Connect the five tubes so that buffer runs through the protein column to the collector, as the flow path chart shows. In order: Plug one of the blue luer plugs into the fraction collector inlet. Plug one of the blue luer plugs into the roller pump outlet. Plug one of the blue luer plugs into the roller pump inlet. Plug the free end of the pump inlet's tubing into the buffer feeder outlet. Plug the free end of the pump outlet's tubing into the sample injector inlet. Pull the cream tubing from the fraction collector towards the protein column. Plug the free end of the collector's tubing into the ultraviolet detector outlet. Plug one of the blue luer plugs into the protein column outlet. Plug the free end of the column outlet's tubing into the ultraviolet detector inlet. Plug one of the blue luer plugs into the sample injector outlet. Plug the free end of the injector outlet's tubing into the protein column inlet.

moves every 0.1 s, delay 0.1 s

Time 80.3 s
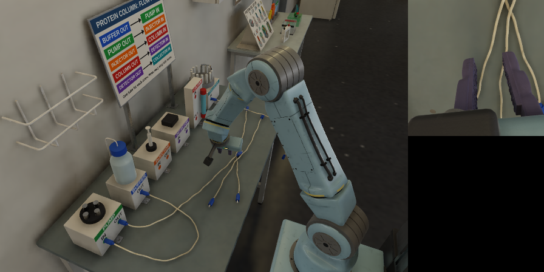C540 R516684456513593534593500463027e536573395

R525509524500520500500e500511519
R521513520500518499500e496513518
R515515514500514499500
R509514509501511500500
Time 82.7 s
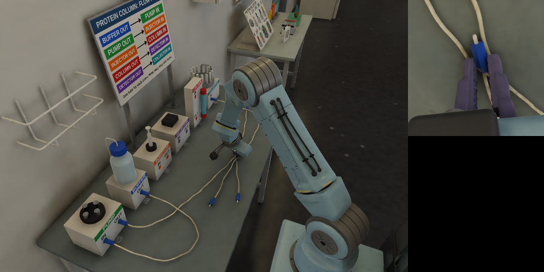C540 R529700467525593526572500431012e530586410

R494478498500490500500
R490479497499483500500
R484478494499479499500
R480479492500476499500
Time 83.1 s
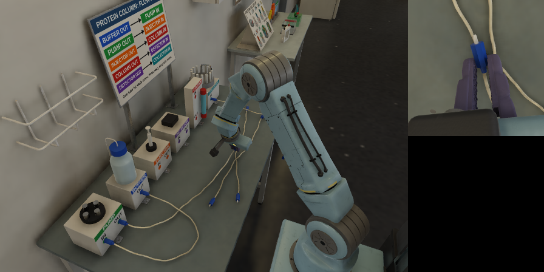C540 R524689466519593531586499450012e535578404

R475485489500475500500
R472491486500475500500
R471495485500474499500
R470498484500474499500
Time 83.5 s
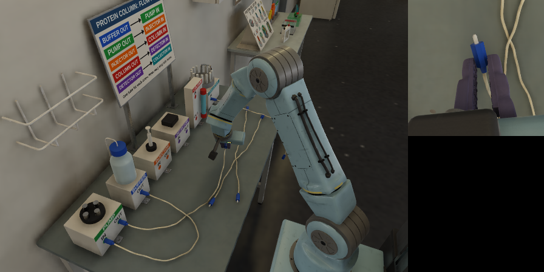C540 R512684460507593536599498487012e537574399

R471500485500475500500e502498499
R470501484500475500500
R471501484500475499500
R470501483500475499500
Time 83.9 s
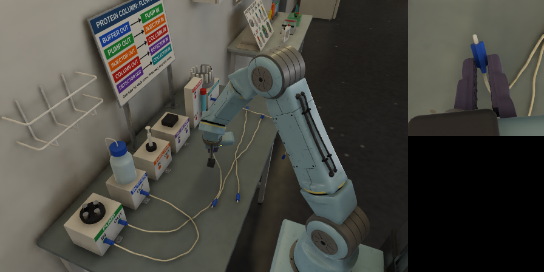C540 R501684454495593537598497521012e538573398

R471501484500475500500
R471501484500475500500
R471501484500475500500
R471501485500475500500
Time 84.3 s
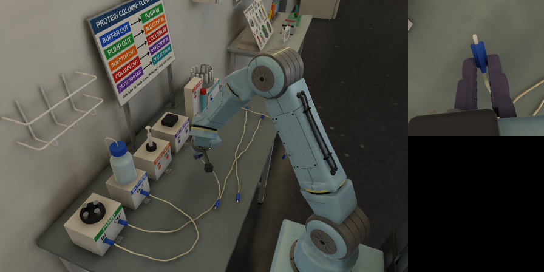C540 R488685446483593533583495556012e537574399

R472502488501477500500
R473504491501479500500
R474506494500480500500
R477506498500481500500
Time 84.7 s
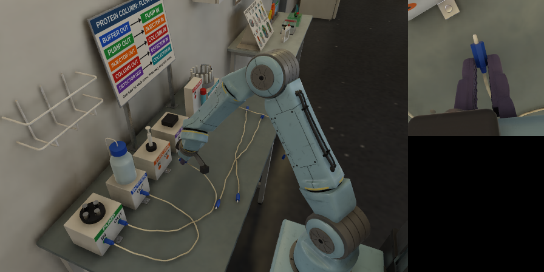C540 R475686441473593526558494581012e537577404

R482506501500484501500
R488505502500489501500
R494503502500495500500
hold
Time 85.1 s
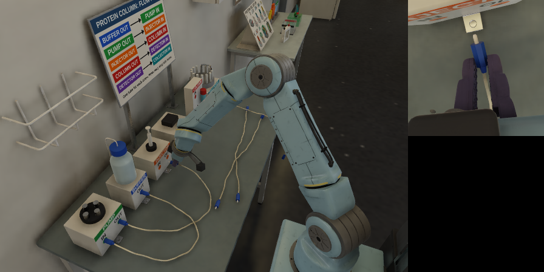C540 R468688442468593520540494592012e538583413

hold
R501500500500500500500
hold
hold
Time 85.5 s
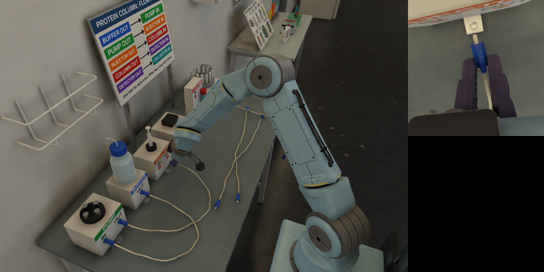C540 R468688442468593520539494592012e538583413

R496501494
R493503488
R491504486
R491503488
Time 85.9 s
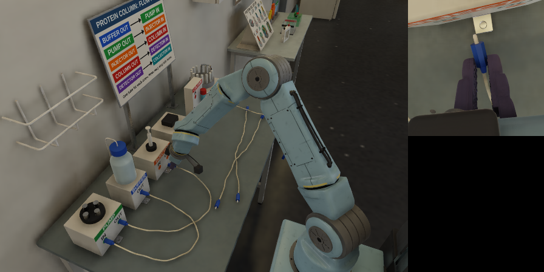C540 R465690438468593520539494592012e535583410

R493502491
R495501495e497502499
R495500499e499503502
R494500502e498503503
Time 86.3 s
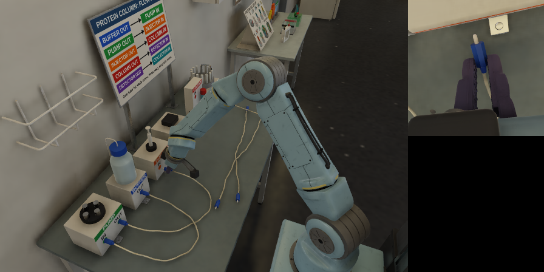C540 R463690435468593520539494592012e533583409

R494500502e498504503
R494500503
R493500503
R492500503
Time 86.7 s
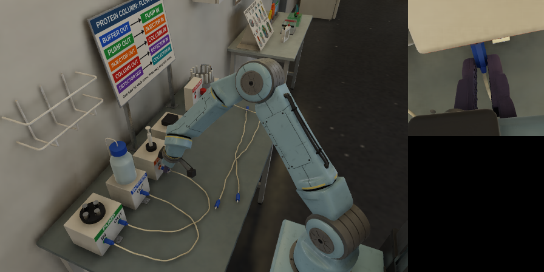C540 R460690436468593520540494592012e532585410

R491500503
R490500503
R492500502
hold
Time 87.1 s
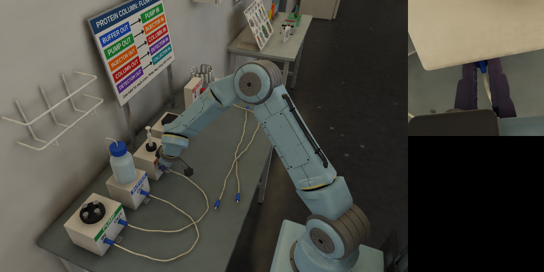C540 R459690437470593519540494591012e531587411

R494500502
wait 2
R497500501
R500500500
R501500500
hold
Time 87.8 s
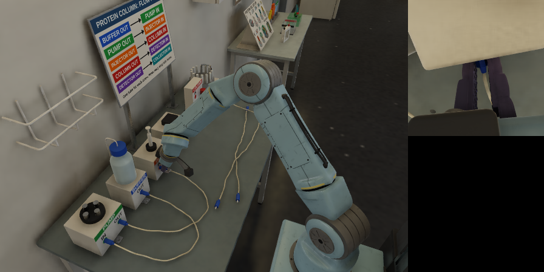C540 R459690437469593520540494591012e531586411

hold
R501500499500500500515
hold
hold
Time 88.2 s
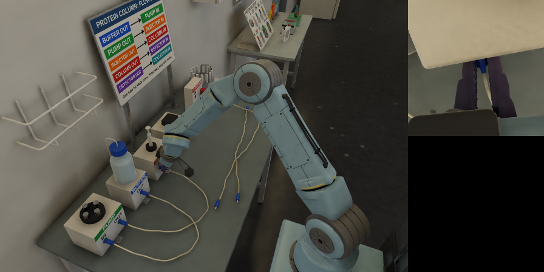C540 R459690437468593520540494592015e531586411

hold
hold
hold
R502496498
R505491494
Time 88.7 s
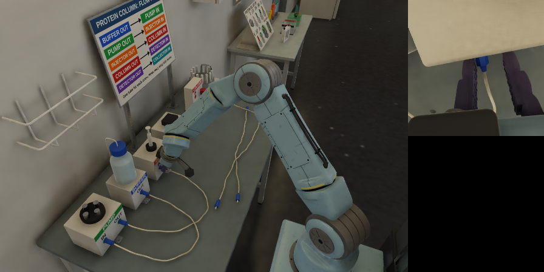C540 R459690437468593520540494592027e531586410

R512483492
R521478493
R536480501
R547487509501500500500
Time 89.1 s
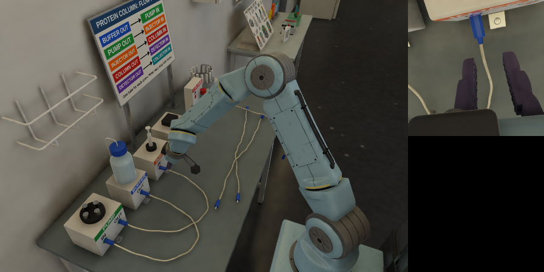C540 R469682434468593520540494592027e541578407

R553494519501501500500
R554497526
R553500533501501500500
R551502537
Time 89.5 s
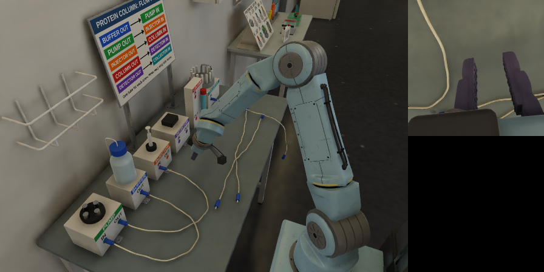C540 R490680444468592522541493591027e553573407

R549502538501501500500
R550503540e546509520
R549502539501501500500e547511520
R548503539501502500500e546513517
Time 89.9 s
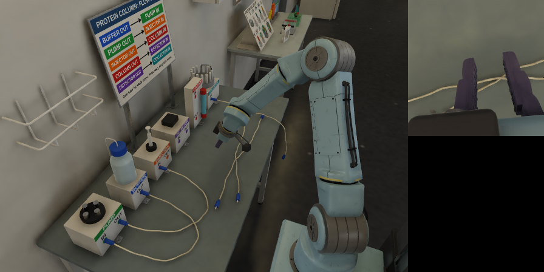C540 R514681463469592524542491590027e577576417

R548503539
R549502539501501500500
R549502539502501500500
R549502539
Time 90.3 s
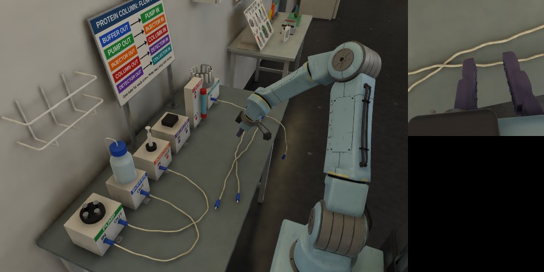C540 R536682480469592526544489589027e597584423

R548503539501501500500
R549503539501502500500
R549502539
R548503539501501500500
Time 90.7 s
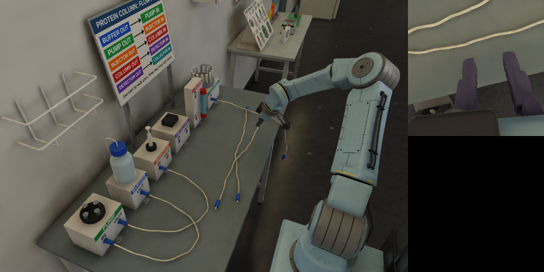C540 R555683495470591527545488588027e610591425

R546503538502501500500e528528507
R543504535502501500500
R535507530
R524510525501501500500
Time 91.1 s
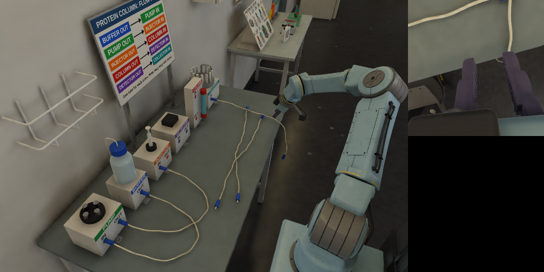C540 R576685512470591529546487588027e623606430

R513515519
R505517514
R500512508
hold
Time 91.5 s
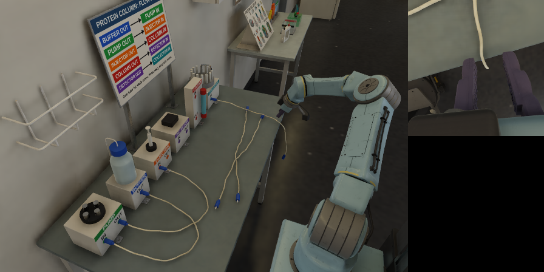C540 R580691519470591530547487587027e623613434

hold
hold
R497508503500501500491
R494515507
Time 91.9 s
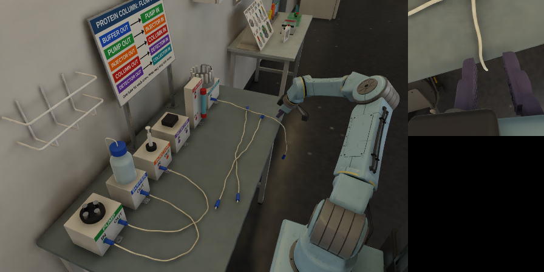C540 R580691519470591530547486587027e623613434

R493517507500500500500
R495514505
R497512503
R498511503500500500482
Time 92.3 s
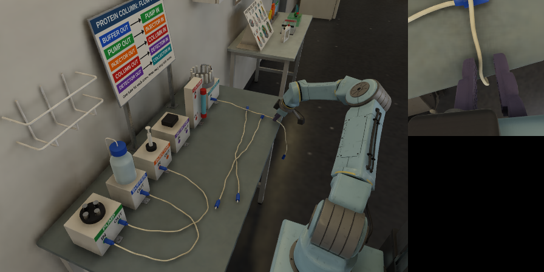C540 R577699522470591530547486587018e620619438

R499506503
R500502503
R501500502
hold
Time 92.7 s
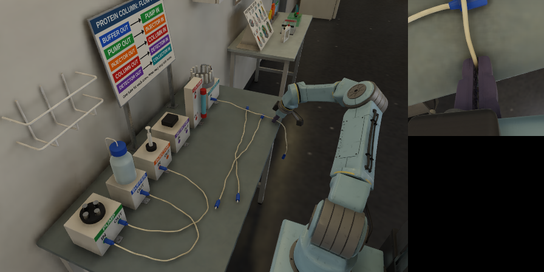C540 R577700523470591530547487587003e620621439

hold
hold
hold
hold
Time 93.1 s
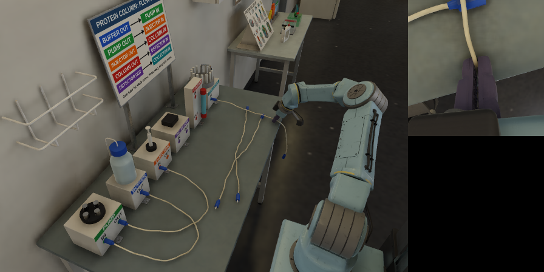C540 R577700523470591530547486587003e620621439

R496491501500501498500
R492481502500503495500
R486468503500505492500e473471498
R483459503500507489500e465466497
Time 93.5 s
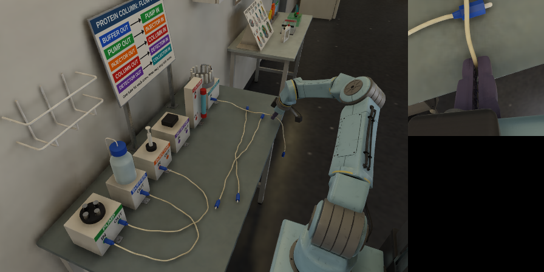C540 R574692524478592531550483585003e613613438

R480453503499509487500
R479451504499509487500
R478449504499509487500
R478450504498510487500
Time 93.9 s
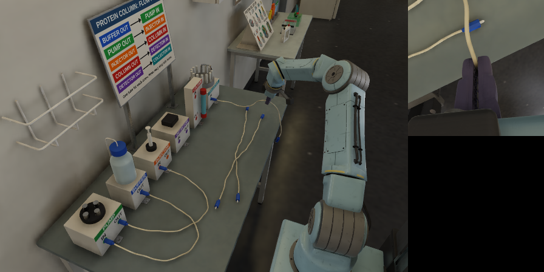C540 R565671525500595532557474578003e594599436

R476450503498510487500
R475453501497511488500
R476463497496516496500
R475474493495520505500
